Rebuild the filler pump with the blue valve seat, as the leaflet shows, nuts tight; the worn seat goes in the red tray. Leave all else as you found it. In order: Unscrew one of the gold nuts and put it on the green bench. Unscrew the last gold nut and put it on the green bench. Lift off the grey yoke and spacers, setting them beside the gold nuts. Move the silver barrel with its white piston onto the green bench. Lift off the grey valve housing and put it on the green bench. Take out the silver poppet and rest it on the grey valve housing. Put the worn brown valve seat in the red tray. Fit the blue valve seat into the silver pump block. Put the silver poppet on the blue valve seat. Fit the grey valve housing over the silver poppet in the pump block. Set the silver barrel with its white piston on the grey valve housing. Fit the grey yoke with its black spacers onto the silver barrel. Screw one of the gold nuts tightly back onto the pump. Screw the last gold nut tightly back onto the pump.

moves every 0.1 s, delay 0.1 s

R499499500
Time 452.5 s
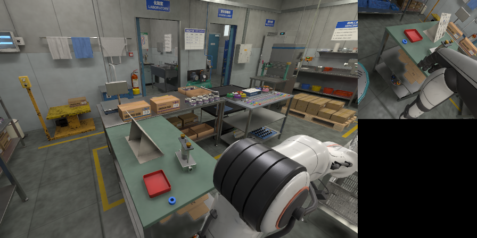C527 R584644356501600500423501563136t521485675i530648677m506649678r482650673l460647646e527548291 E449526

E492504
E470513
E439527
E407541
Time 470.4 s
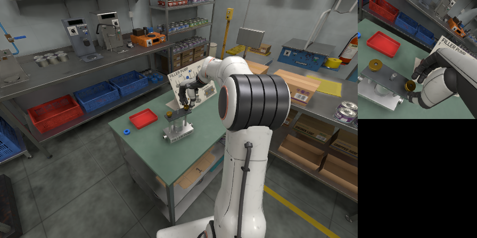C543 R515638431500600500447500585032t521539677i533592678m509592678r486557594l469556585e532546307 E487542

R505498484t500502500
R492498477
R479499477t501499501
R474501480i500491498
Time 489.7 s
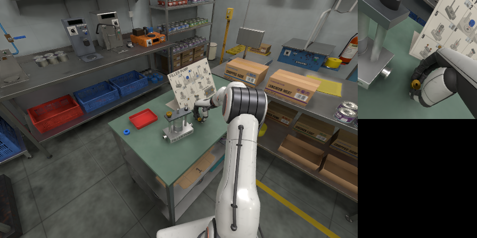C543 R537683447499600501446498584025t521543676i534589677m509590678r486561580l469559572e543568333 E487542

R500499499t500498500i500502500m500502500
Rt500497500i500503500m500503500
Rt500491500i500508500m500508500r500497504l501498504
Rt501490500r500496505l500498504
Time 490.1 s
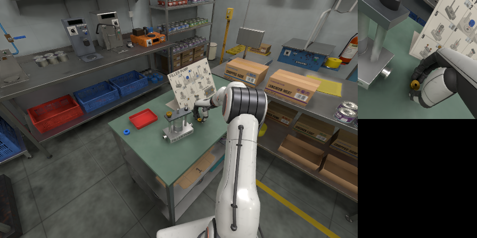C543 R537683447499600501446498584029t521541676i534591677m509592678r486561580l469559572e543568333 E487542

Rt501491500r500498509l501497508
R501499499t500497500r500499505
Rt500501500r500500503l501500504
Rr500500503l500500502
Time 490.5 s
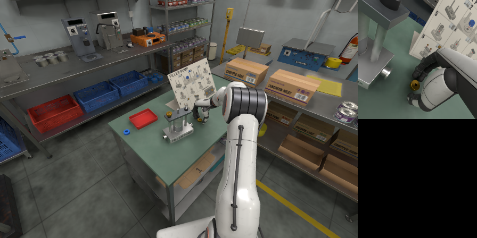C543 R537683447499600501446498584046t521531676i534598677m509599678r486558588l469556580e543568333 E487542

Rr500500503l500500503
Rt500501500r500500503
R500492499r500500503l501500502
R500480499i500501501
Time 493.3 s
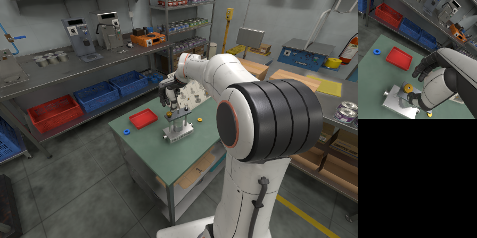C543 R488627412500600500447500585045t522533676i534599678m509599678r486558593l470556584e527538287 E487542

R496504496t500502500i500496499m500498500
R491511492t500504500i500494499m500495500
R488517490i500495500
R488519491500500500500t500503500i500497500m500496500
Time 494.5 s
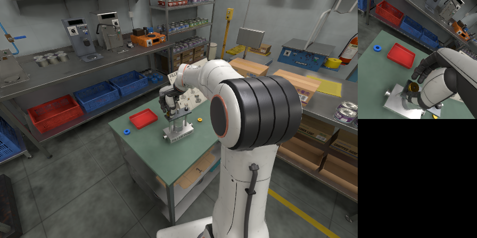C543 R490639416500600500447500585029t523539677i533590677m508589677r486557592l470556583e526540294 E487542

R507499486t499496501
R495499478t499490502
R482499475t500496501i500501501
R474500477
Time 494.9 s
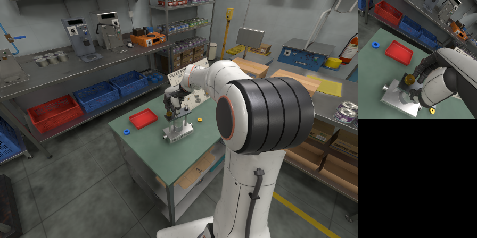C543 R491638411500600501447499585034t521541676i534602679m508592677r486557594l470556585e527538288 E487542

R475500487i499490498m501499500
R479501496i500495499m501491498
R493500510i500499500m501490498
R506499519m500496499
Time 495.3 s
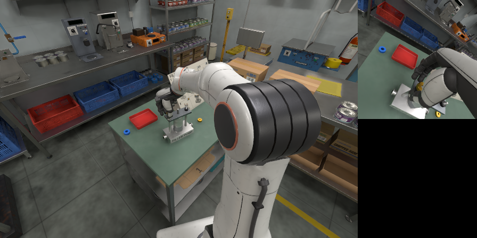C543 R483638407500600501447500585032t521540677i533592678m509594678r486558594l470556585e526538287 E487542

R519499521m500501500
R525499517
R526499510t495505499
R520499500t496507499
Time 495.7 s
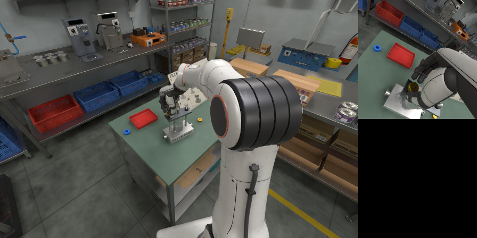C543 R490638416500600500447500585034t522537677i533592678m509593678r486558594l470556585e526540294 E487542

R508499486t499502499
R495498478
R482499476t501499500
R474500478i500492498
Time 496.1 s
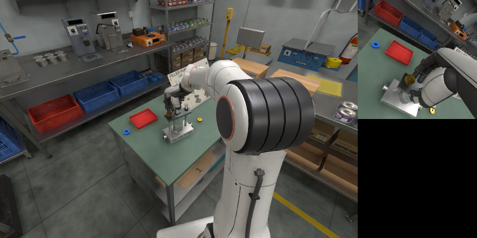C543 R491638411500600501447499585035t520541676i534602680m509593678r486558594l470556585e527538288 E487542

R475500487i499489498m500498500
R480501496m500490498
R494501510i500499500m500491498
R506500520i500502500
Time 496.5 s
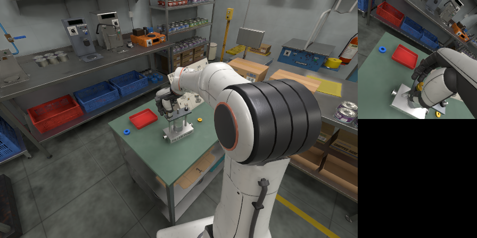C543 R482638408500600500447500585030t521540677i533590678m509593678r486558594l470556585e525539289 E487542

R518499522m500501500
R525499517
R527499510t495506499
R520498499t496508499
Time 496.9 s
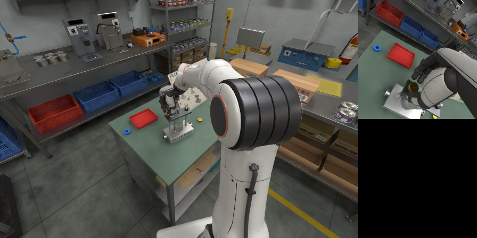C543 R490638416500600500447500585034t522537677i533593678m509592678r486558594l470556585e526540294 E487542

R507499486t499502500
R495498478
R482499476t501499500
R474500477i500492499
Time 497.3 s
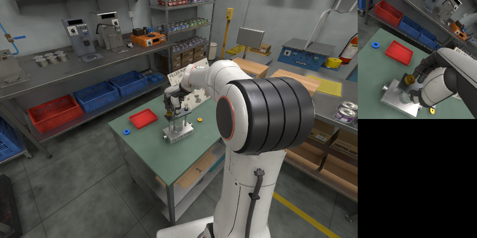C543 R492638412500600501447499585034t520541677i533599679m509593678r486558594l470556585e527539289 E487542

R475501487i500489498
R480502497i500495499m501490497
R493500510i500499500m500490497
R506499519i500502500m500496499
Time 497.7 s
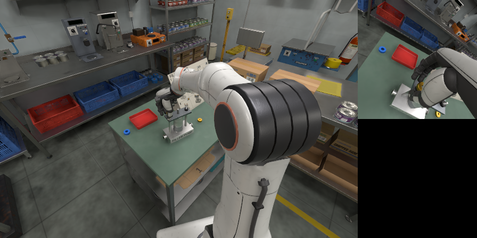C543 R482638408500600500447500585030t521541677i534591678m509593678r486558594l470556585e525539289 E487542

R519499522m500501500
R525499518i500501500m500502501
R526499510t495505499
R520499499t496508498
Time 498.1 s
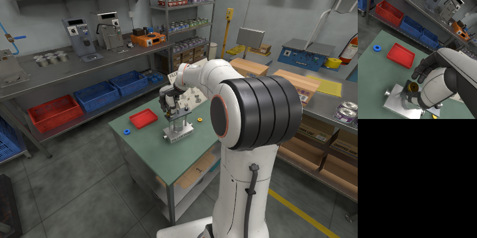C543 R490638416500600500447500585034t522537677i534593678m509592678r486558594l470556585e526540294 E487542

R507499486t499502499
R495498478
R482499476t501499501
R475500478
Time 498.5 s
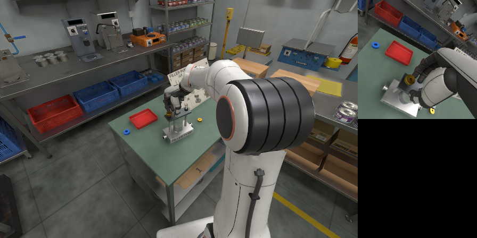C543 R491638411500600501447499585035t520541676i534602679m509592678r486558594l470556585e527538288 E487542

R475500486i499489498
R479501496m501491497
R493501510i500499500m500490497
R506500520i500502501m500496499
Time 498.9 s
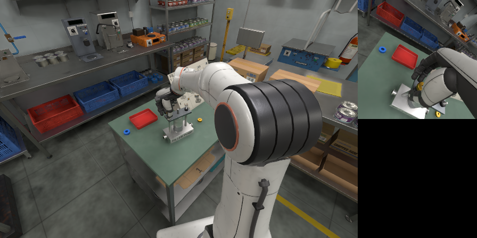C543 R482638408500600500447500585030t521540677i534590677m509593678r486558594l470556585e525539289 E487542

R519499521m499500500
R525499518i500501500m500502500
R526498510m500502501
R521498501t496508498
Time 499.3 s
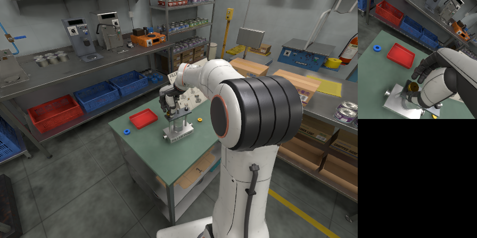C543 R488638415500600499447501585036t524534678i534592678m509592677r486558594l470556585e526540294 E487542

R512499496t499502499
R504499497
Rt501499500
hold
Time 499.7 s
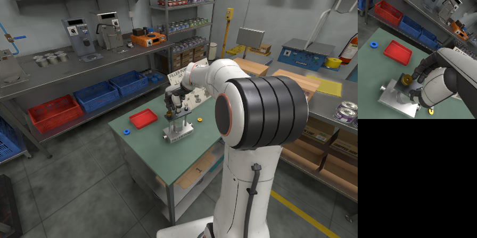C543 R494638415500600500447500585030t521541676i534592678m509593678r486558594l470556585e527540293 E487542

R500499497
R497500489
R491500481
R482500477
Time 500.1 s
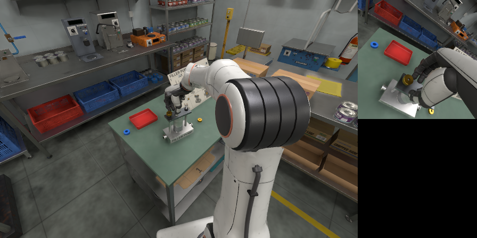C543 R493638414500600500447500585031t521541676i534593678m509593678r486558594l470556585e527539291 E487542

R475501477i500493499
R476501487i499490498
R480501497m501491497
R493500511i499500500m500491497
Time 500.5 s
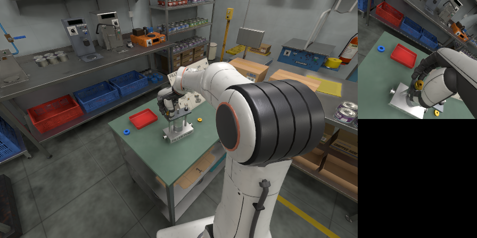C543 R484638407500600501447499585034t521541676i534592678m509599680r486558594l470556585e526538286 E487542

R506499520i500502500
R519499521m499500500
R526499517m500502500
R527499510t494505499
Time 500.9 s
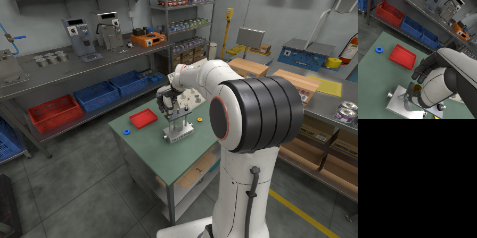C543 R485638413500600499447501585035t527536677i533592678m509591677r486558594l470556585e525540293 E487542

R521499500t495508499
R508499486t499503500m500500501
R495498478t501500500
R482498476t501499500
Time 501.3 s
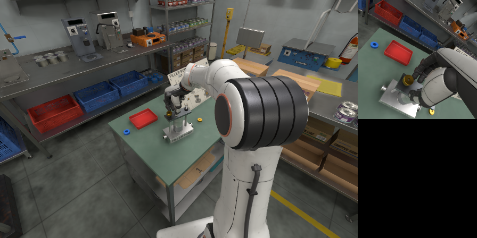C543 R493638414500600500447500585030t520541677i533593678m509593678r486558594l470556585e527540292 E487542

R475500478i500492499
R475500487i499489499
R479501497m501491497
R493501510i500499500m500491497
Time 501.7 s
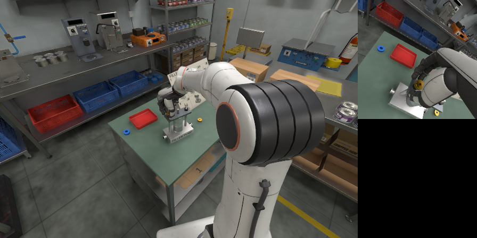C543 R484638407500600501447499585034t521541677i534592678m509600680r486558594l470556585e526538286 E487542

R506500519i500502500
R519499521m499500500
R525499518m500501500
R527499510t495505499
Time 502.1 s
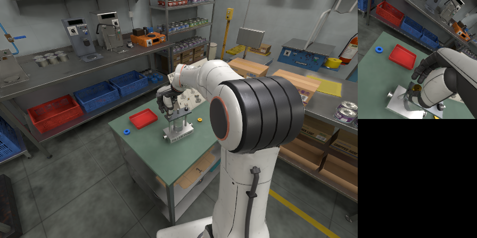C543 R485638413500600499447501585035t526536678i533592678m509591677r486558594l470556585e525540293 E487542

R520498499t496508498
R507498486t499503499m500501500
R495498478t500501500
R482499477t501499501
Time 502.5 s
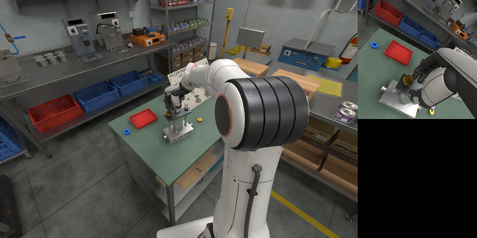C543 R493638413500600501447500585031t520542676i533596679m509592677r486558594l470556585e527539289 E487542

R475501478i500492499
R475501487i500489498
R480501497i500495499m501491498
R493500510i500500499m500491498
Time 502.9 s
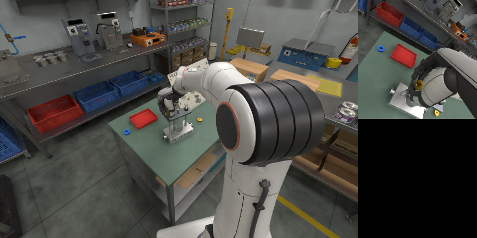C543 R484637407500600501447499585034t521540677i534592678m509599679r486558594l470556585e526538286 E487542

R506499519i500502501m500497500
R518499521m500500501
R525499518i500501500m500501500
R527499510t494505499m500501500
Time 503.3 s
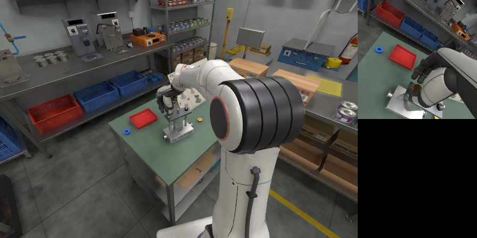C543 R485638413500600499447501585035t526536678i534593678m509592678r486558594l470556585e525540293 E487542

R521499500t495508498
R507499486t499503499
R495498478t501500499
R482499476t501499500
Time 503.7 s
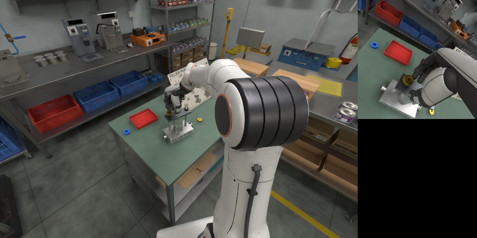C543 R493638414500600500447500585030t520541676i534593678m509592678r486558594l470556585e527540292 E487542

R475500478i500493499
R475500487i499489499
R479501496m501491497
R493500510i500499500m500491497
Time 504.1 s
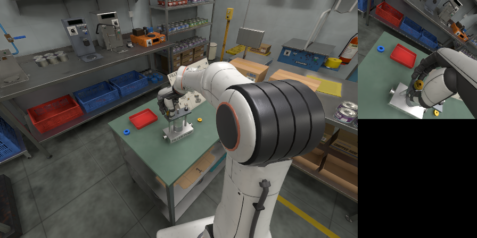C543 R484637407500600501447499585034t521540676i534592678m509599680r486558594l470556585e526538286 E487542

R506500520i500502500
R519500522m500500501
R525499518m500502501
R526498510t495506499
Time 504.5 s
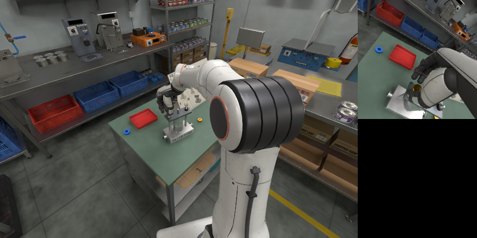C543 R485638414500600499447501585035t526535677i534592678m509591677r486558594l470556585e525540293 E487542

R520498499t497508499
R507499485t499502500
R495499478t501500500
R482499477t501499500
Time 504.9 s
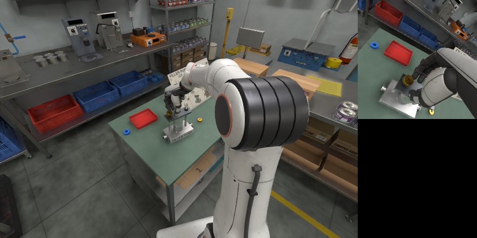C543 R493637413500600500447499585032t521541677i534596679m509593678r486558594l470556585e527539289 E487542

R475500478i500493499
R475500487i499490498
R480501496m500491498
R493500510i500499500m500491497
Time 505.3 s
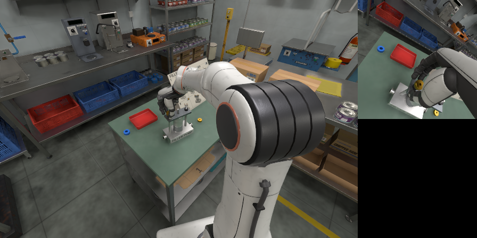C543 R483637407500600501447500585032t521541677i534592678m509597679r486558594l470556585e526538287 E487542

R506500520i500501500
R518500522m500501500
R525499517i500501500
R527498510t494506499
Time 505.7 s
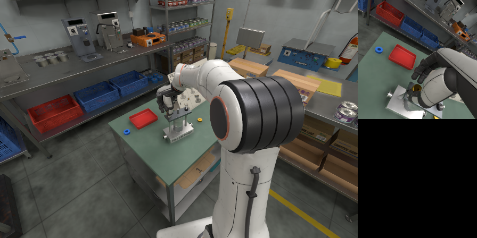C543 R487637415500600499447501585037t525534678i534592678m509592677r486558594l470556585e526540294 E487542

R520499501t497507498
R511499496t499502499
hold
Rt501499501
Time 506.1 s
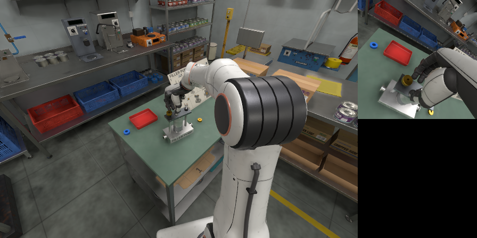C543 R494637416500600500447500585030t520541676i534592678m509593678r486558594l470556585e527540293 E487542

hold
R500499497
R496500488
R491500479
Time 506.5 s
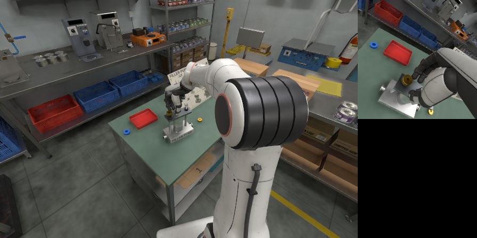C543 R494637415500600500447500585031t521540677i534592678m509593678r486558594l470556585e527539291 E487542

R483500476
R477501479i499493499
R477501488i499490498
R481502497i500496499m500490498
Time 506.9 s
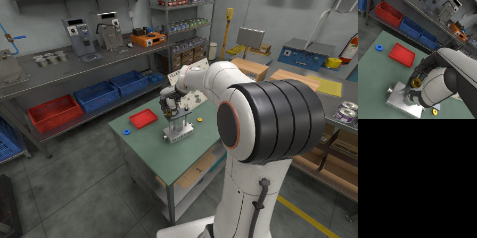C543 R487637408500600501447499585036t521540677i534594678m509601680r486558594l470556585e527538286 E487542

R494501511499500500500i500499500m500491498
R506499520i500502500m500497499
R519499522m500501500
R526499517i500501500
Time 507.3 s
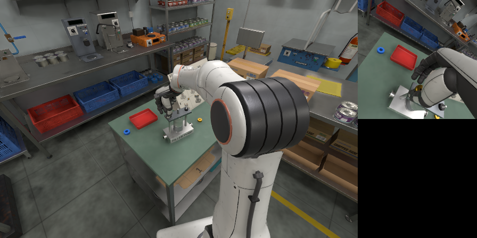C543 R483637412501600500447501585030t522540677i534591678m509590677r486558594l470556585e525539291 E487542

R526499509
R519499499t498507498
R508499486t499502499
R496498478
